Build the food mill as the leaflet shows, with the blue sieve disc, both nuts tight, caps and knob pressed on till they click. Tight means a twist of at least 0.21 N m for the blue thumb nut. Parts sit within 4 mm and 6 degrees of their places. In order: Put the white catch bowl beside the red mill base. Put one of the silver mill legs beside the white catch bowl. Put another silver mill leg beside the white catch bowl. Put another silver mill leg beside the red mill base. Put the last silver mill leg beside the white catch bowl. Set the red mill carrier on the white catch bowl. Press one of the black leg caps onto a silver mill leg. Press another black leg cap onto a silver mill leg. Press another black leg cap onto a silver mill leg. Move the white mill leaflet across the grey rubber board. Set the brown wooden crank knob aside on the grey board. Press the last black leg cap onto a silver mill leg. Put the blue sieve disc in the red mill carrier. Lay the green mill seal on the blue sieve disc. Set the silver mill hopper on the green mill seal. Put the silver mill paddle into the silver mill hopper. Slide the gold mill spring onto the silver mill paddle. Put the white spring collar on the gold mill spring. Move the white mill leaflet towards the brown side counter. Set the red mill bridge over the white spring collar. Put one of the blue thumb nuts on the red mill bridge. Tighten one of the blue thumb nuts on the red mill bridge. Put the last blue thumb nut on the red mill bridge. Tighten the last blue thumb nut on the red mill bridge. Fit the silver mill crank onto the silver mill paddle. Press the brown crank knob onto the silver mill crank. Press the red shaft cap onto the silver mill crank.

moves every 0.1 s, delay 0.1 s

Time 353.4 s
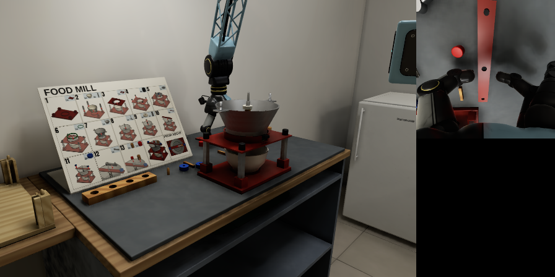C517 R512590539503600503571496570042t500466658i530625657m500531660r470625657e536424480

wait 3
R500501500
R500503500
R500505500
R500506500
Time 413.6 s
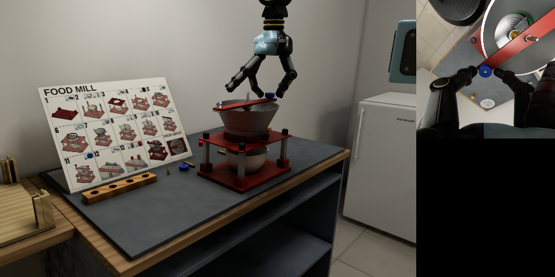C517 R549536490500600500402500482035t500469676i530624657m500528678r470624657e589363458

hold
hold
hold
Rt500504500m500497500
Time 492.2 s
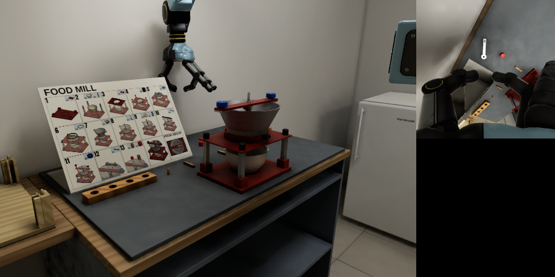C517 R474546546503600499597496476026t500474658i530623659m500523660r470625657e518422456

R500527500
R500527500
R500527500
R500526500
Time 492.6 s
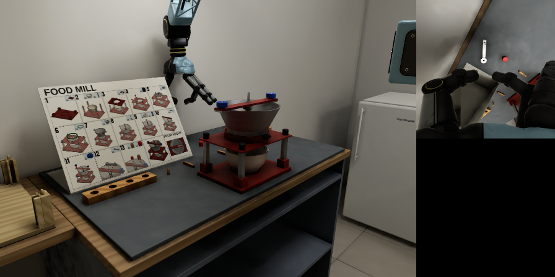C517 R474558546504600499597496476026t500474658i530623659m500523660r470625657e517429458

R500526500
R500527500
R500527500
R500526500
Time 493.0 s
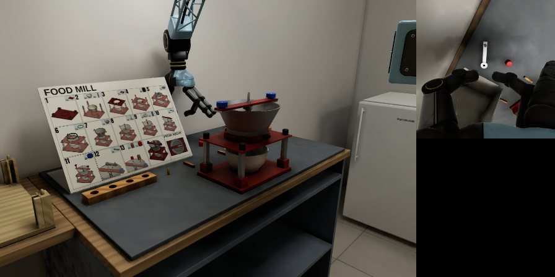C517 R474572546504600499597496476026t500474658i530623659m500523660r470625657e515438461

R500526500
R501527500
R500527499
R500524499
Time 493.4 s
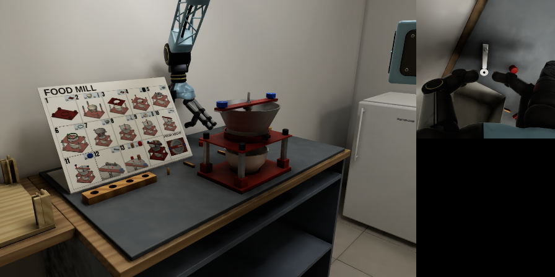C517 R474583546504600499597496476026t500474658i530623659m500523660r470625657e515447463

R500519500
R500512500
R500505500
hold
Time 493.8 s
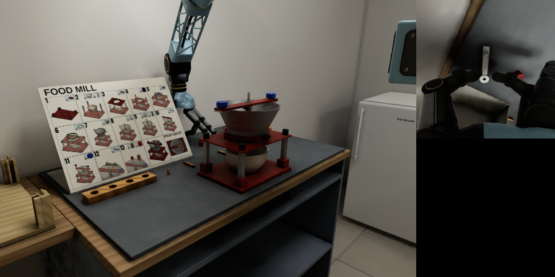C517 R474589546503600499597496475026t500474658i530623659m500523660r470625657e514451464

hold
hold
hold
R500502500500501500500
R501504501
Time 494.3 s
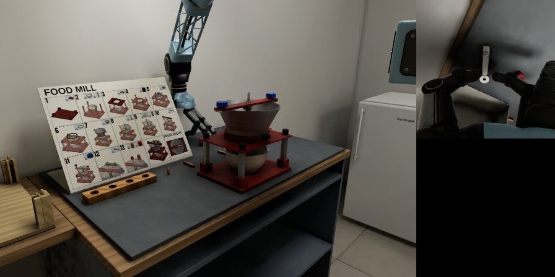C517 R474589546503600499597497475026t500474658i530623659m500523660r470625657e514451464

R502506501
R502506501500501500500
R501505500
R501505500
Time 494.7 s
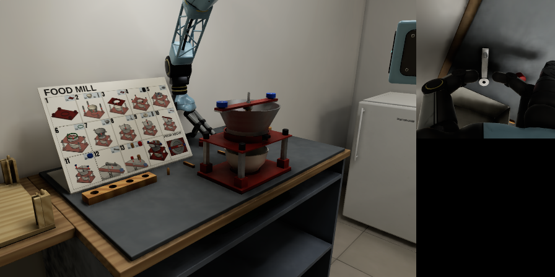C517 R475592546503600499596496474026t500474658i530623659m500523660r470625657e515453465

R501505500
R501506501
R500505501
R500505500
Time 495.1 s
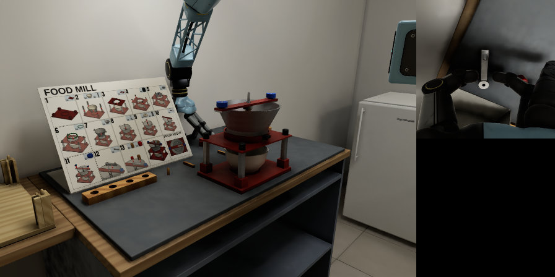C517 R475594547503600499596496474026t500474658i530623659m500523660r470625657e515455466

R500505499
R500505500
R500504500
R500500500
